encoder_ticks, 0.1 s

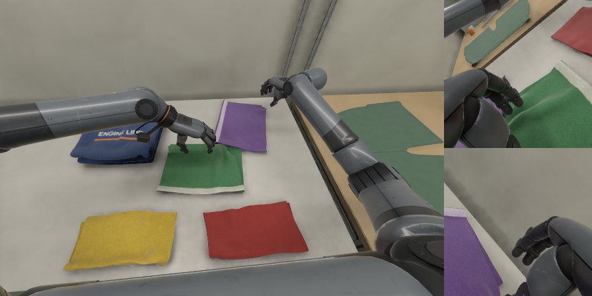R joints 36 41 -20 83 49 -52 1, 743 -270 914, 25 10 -96, 90 34 27, 53, tips 17 12 124, 27 82 125, 6 82 125, -16 82 121. L joints 72 70 -74 122 110 -45 -33, 469 46 925, -1 -6 -100, 1 100 -6, 62, tips 17 -8 124, 27 -86 125, 6 -86 125, -16 -86 121. Torso joints 618. Base. Head -5 52. Camera 125 -7 1366, 61 -5 -79, -9 -100 0
2459,2513,1820,2989,2608,1459,2060,53,17,12,124,27,82,125,6,82,125,-16,82,121,2869,2842,1208,3440,3298,1535,1670,62,17,-8,124,27,-86,125,6,-86,125,-16,-86,121,618,0,0,2048,1992,2640

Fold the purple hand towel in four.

2443,2497,1808,3032,2521,1427,2162,70,17,3,124,27,90,125,6,90,125,-16,90,121,2869,2842,1208,3440,3298,1535,1670,62,17,-7,124,27,-86,125,6,-86,125,-16,-86,121,618,0,0,2048,1992,2640
